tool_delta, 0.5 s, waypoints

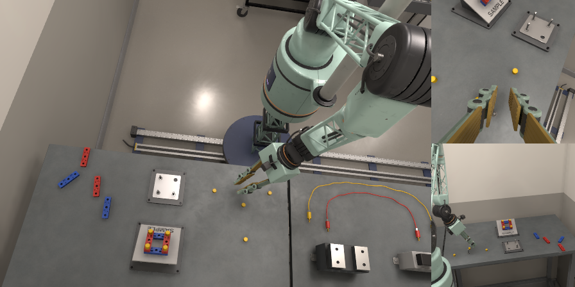R 235 1142 363, -47 87 -15, -30 0 95, 26. Base. Camera 1226, 11 90 42, 99 -12 0

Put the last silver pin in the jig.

R472487497512490477500 B500500500
